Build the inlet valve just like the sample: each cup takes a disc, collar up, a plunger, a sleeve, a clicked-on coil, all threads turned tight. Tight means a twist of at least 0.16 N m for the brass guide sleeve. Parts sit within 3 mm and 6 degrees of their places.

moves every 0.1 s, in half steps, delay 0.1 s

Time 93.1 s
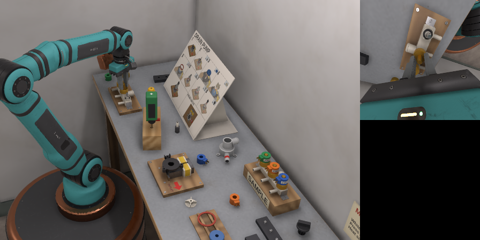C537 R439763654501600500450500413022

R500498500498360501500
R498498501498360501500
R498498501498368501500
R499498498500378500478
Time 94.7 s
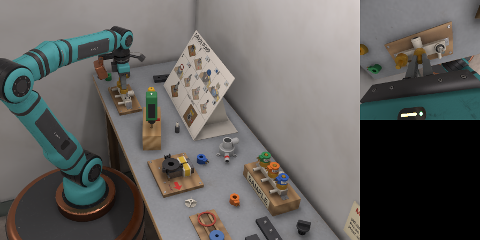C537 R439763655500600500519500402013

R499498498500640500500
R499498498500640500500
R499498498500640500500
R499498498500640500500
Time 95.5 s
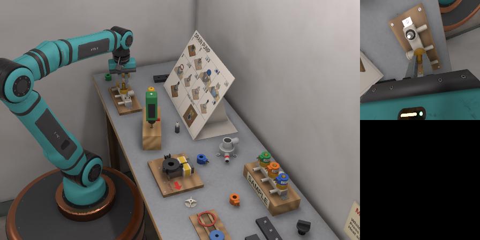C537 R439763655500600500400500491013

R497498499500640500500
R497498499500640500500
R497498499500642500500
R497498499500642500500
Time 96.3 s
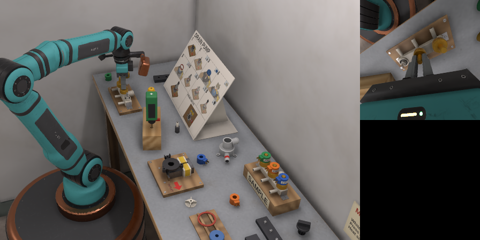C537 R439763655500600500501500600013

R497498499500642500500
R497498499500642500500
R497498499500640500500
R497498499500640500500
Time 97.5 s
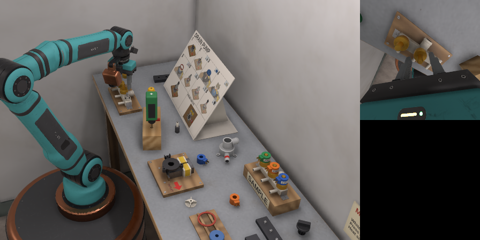C537 R439763655500600500594500465045

R500502500500442500500
R500506500500406500500
R500508500500382500500
R499508498500370500500
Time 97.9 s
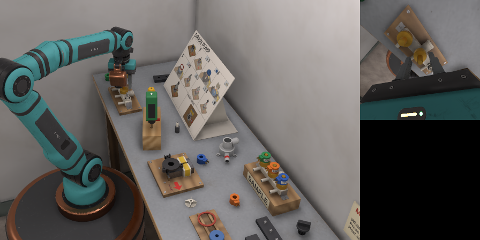C537 R439764655500600500600500501045

R497506499500364500500
R497506499500362500500
R499508498500362500500
R499508498502362499500
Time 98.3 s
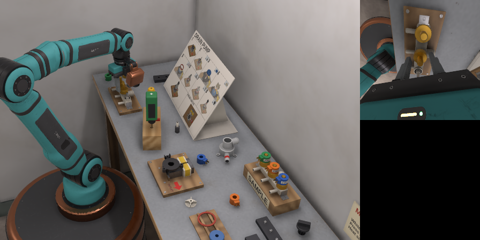C537 R439765655500600500569501572045

R500508500502364499500
R500506500502374499500
R500506500499390498460
R499502498499424498460
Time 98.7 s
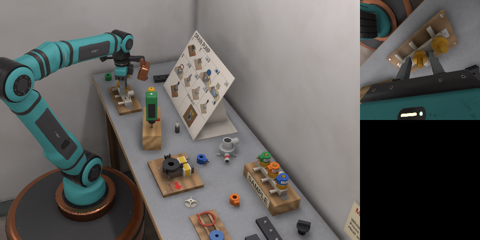C537 R439767655500600500498500600045

R497500499500458500460
R497500499500484500490
R497500499500496500490
R497500499500500500490
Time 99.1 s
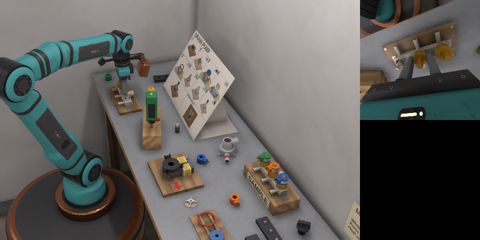C537 R439767655500600500472500596034

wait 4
R497500499500522500500
R497500499500544500500
R497500499500566500500
R497500499500578500500
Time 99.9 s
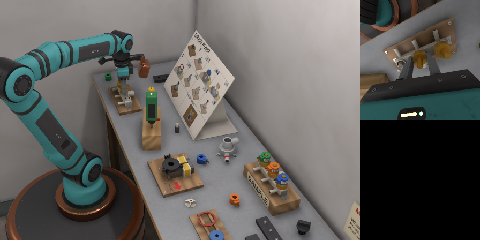C537 R439767655500600500486500599034

R497500499500586500500
R497500499500590500500
R497500499502592499500
R497498499502592499500
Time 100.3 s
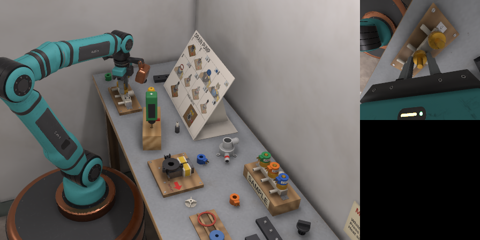C537 R439767655500600500535500594034

R497498499500590500500
R497498499500590500500
R497498499502590499500
R497498499502590499500
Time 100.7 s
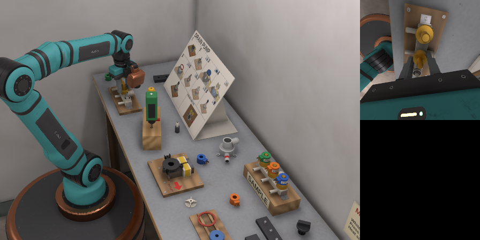C537 R439767655500600500577500564034

R497498499502590499500
R497498499502592499500
R497498499500592500500
R497498499500592500500
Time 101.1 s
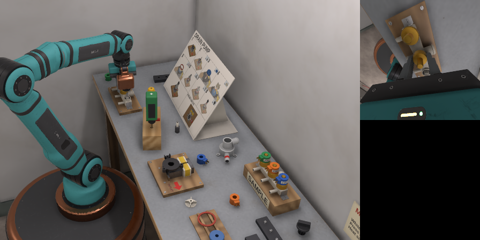C537 R439767655500600500599500517034

R497498499500586500490
R497498499500574500490
R497498499500550500490
hold
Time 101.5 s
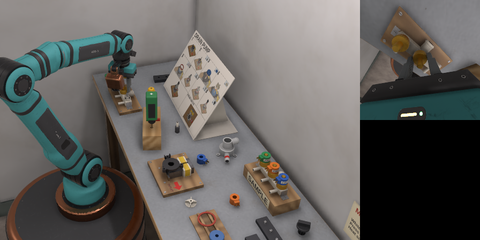C537 R439767655500600500596500472035

hold
hold
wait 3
R497498499500504500511
hold
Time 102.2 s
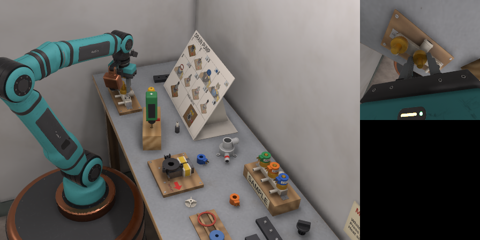C537 R439767655500600500594500467034

hold
hold
R500488500
R500468500
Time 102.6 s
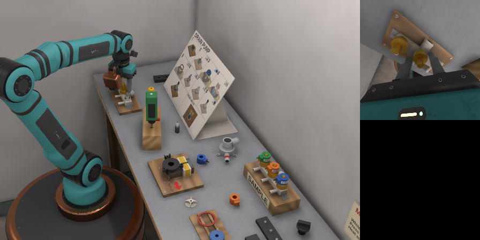C537 R439767655500600500594500466045

R500444500
R500424500500496500500
R498426512500478500500
R497448531500450500500
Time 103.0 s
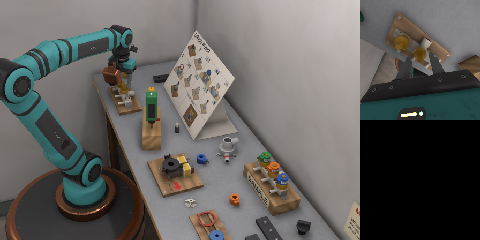C537 R439759655500600500594500466045

R496474553500422500484
R495490569500402500500
R494496576500390500500
R495498579500386500500
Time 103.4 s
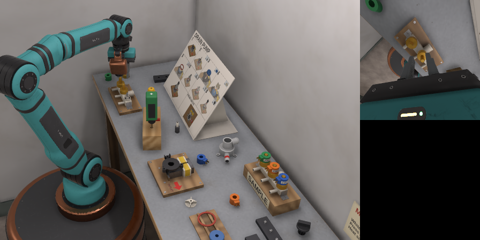C537 R438753662500600500600500504029

R493498580501384502500
R493500580501384502500
R493500580500384500500
R493504580502384499500
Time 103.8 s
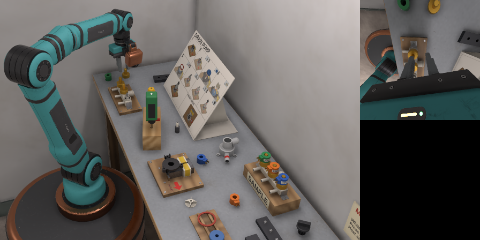C537 R438753676500600499575501566029

R492506583502384499500
R491512585503384501500
R490520584500390500500
R491530581500400500500
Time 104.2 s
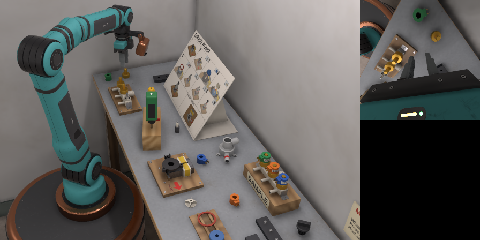C537 R437754690500600500516500599029

R493538569500422500500
R496540553503450501500
R496532534503474501500
R498518516
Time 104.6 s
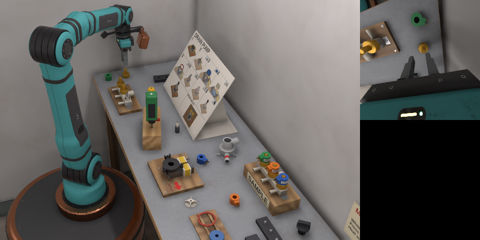C537 R435760703500600499466501594029

hold
hold
hold
R500498496500504500500
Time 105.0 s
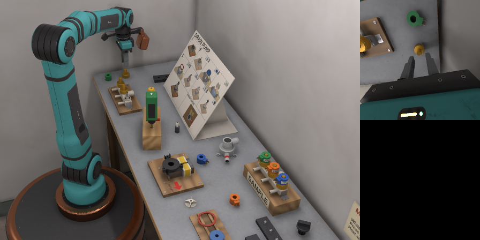C537 R435763705500600500462500592029

R501502493500506500500
R501532493
R500560496
R499566498
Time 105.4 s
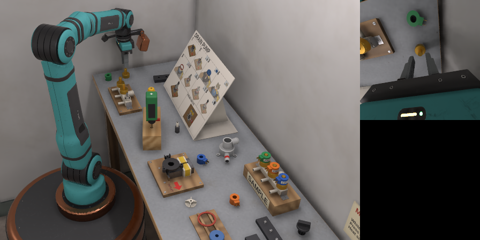C537 R435766705500600500464500593029

R499550498
R499524498
hold
hold
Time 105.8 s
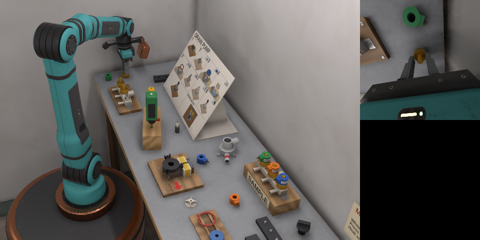C537 R435774705500600500464500593029

R499498498500500500471
hold
hold
hold
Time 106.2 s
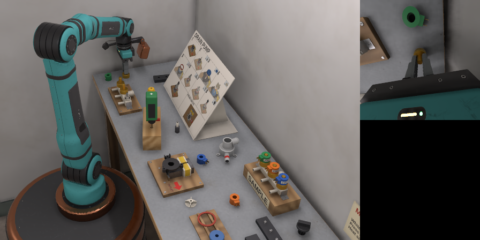C537 R435774705500600500464500593013

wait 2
R501480497
R501458493500496500500
R506426476500478500500
R508408456500456500500
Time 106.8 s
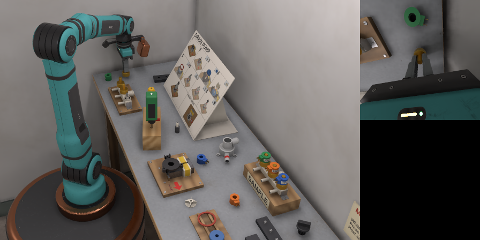C537 R436770704500600500463500593013

R513402435502430499500
R514412421500410500500
R515426414500398500500
R513440415500392500500
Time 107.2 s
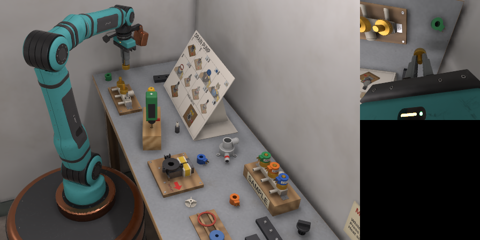C537 R438755694500600500428500570013

R512454418500392500500
R510466418499392498500
R511476420499392498500
R511482420499390498500
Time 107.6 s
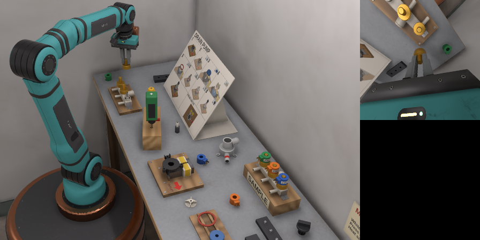C537 R440747680500600500401500513013

R511488420498390501500
R511492420498392501500
R509496421498392501500
R509498419499394498500
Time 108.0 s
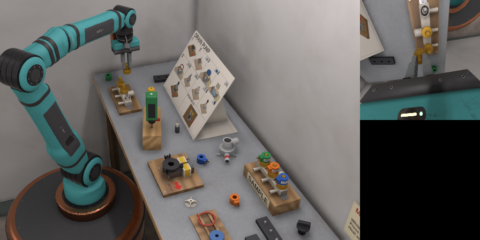C537 R442746666500600500413500450013

R508502417499394498500
R508510417499396498500
R507518420498406501500
R504526425498420501500
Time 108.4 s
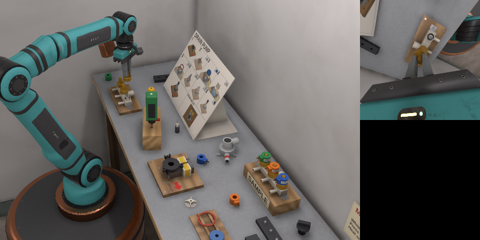C537 R444747652500600501459501409013

R501530437498444501500
R498530453499466498500
R500520472499484498500
hold
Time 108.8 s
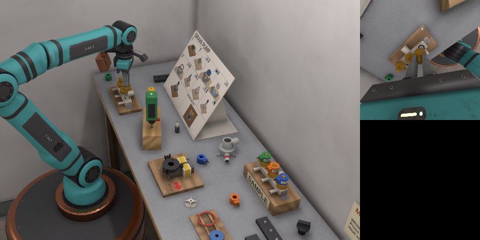C537 R444752642500600500490500400013

R500502496
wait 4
R500498500
hold
hold
R501502502
R501508502
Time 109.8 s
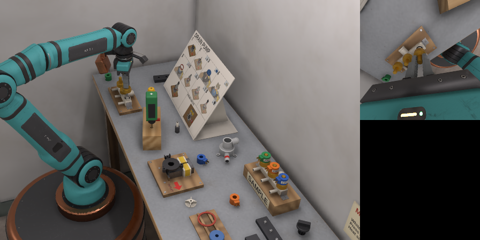C537 R444753641500600500491500400013

R501520502
R501530502
R500534500
R500530500
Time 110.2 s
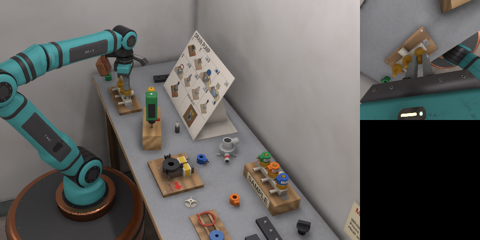C537 R444758642500600500491500400013

R500524500
R498520501
R498518501
R499514498
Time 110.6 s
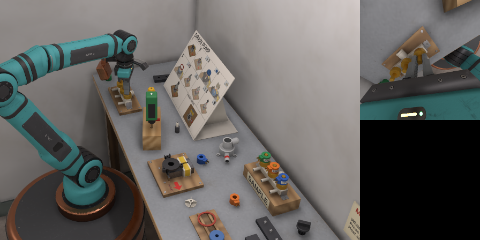C537 R444761642500600500491500400013

R499508498
hold
hold
R500504500500532500500
R500504500500566500500
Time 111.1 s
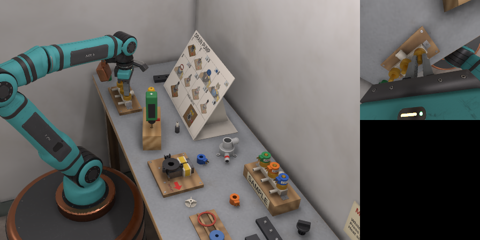C537 R444762641500600500491500400013

R500504500500602500500
R500504500500624500500
R501504502500636500500
R501504502500640500500
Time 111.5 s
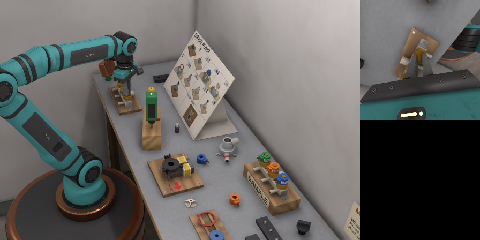C537 R444762641500600500445500417013

R501504502502640499500
R501504502502640499500
R501504502502642499500
R501504502502642499500
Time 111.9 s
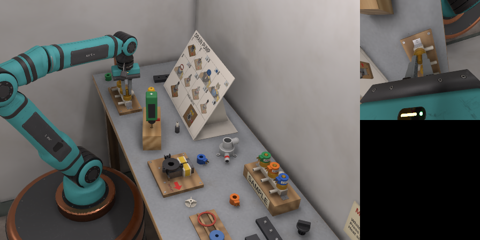C537 R444762641500600500401500484013

R501504502502642499500
R501504502502640499500
R501504502500640500500
R501504502500642500500
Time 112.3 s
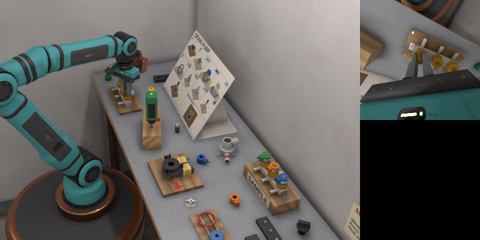C537 R444762641500600500421500562013

R501506502500642500500
R500506500500642500500
R500506500499640498500
R500506500500640500500
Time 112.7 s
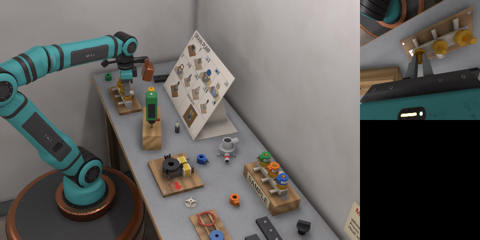C537 R444762641500600500493500600013

R500506500500642500500
R500506500500642500500
R500506500500642500500
R500506500500640500500
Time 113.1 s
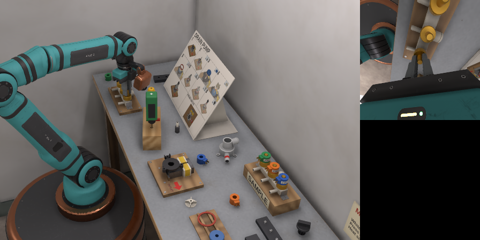C537 R444763642500600500569500573013

R500506500500640500500
R500506500500638500500
R500506500500628500500
R500506500500610500510
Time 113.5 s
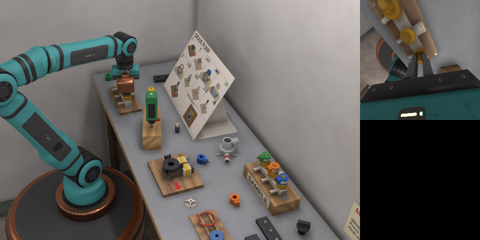C537 R444763642500600500600500499013

R500506500500572500509
R500506500500538500500
R500500500
R500498500500498500500
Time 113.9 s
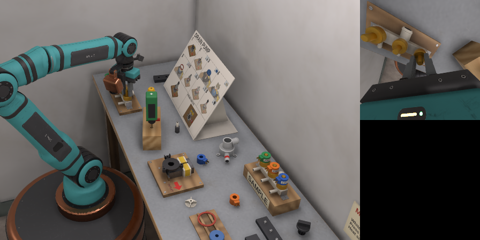C537 R444764642500600500587500451022

R500498500500466500500
R500498500500430500500
R500498500500396500500
R500498500500376500500
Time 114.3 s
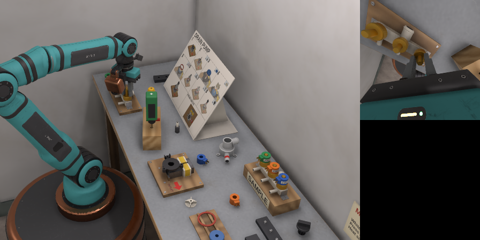C537 R444764642500600500594500466022

R499498498500364500500
R497498499500360500500
R497498499500360500500
R500498500500360500500
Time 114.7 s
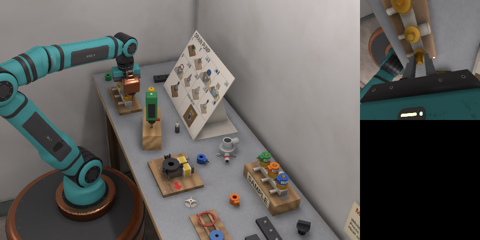C537 R444763642500600500592500540022

R500498500500360500500
R500498500500358500500
R499498498502358499500
R499498498502360499500
